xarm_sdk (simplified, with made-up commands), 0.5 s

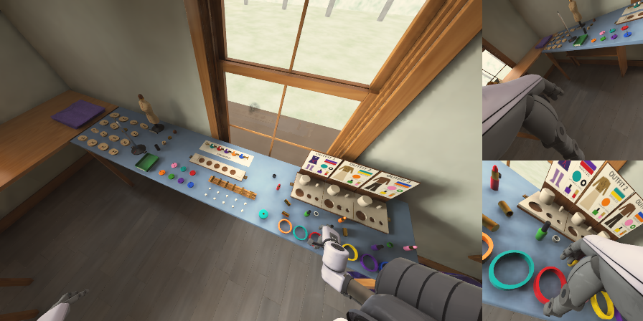R 119 -448 51, 0 0 -100, 35 -94 0, 83, tips 15 -2 125, 25 95 126, 5 96 125, -11 40 66, -27 38 60. L 430 400 243, 0 0 -100, -100 0 0, 96, tips 15 12 123, 26 -105 124, 5 -106 125, -16 -106 122, -40 -102 103. Base. Camera 219 -43 917, 47 -35 -81, -59 -81 0
right.set_servo_cartesian([118.9, -447.5, 50.9, 180.0, -0.1, 20.2])
right.set_gripper_position(732)
right.move_thumb(15.2, -1.9, 124.7)
right.move_index(24.9, 95.5, 125.8)
right.move_middle(5.0, 96.1, 125.3)
right.move_ring(-11.3, 40.0, 66.2)
right.move_little(-27.0, 37.5, 59.8)
left.set_servo_cartesian([429.8, 400.2, 242.8, 180.0, 0.0, -90.0])
left.set_gripper_position(850)
left.move_thumb(15.0, 12.0, 123.1)
left.move_index(25.9, -105.4, 124.4)
left.move_middle(5.0, -106.2, 125.3)
left.move_ring(-16.1, -106.3, 121.7)
left.move_little(-39.7, -102.0, 103.2)
base.move(0.0, 0.0, 0.0)

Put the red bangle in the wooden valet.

right.set_servo_cartesian([118.6, -447.7, 46.5, 180.0, -0.1, 20.2])
right.set_gripper_position(731)
right.move_thumb(14.8, -1.6, 124.7)
right.move_index(25.0, 95.4, 125.9)
right.move_middle(5.0, 95.6, 125.3)
right.move_ring(-11.3, 39.9, 66.4)
right.move_little(-27.0, 37.5, 59.9)
left.set_servo_cartesian([430.0, 400.3, 239.3, 180.0, 0.0, -90.0])
base.move(0.0, -0.1, 0.0)
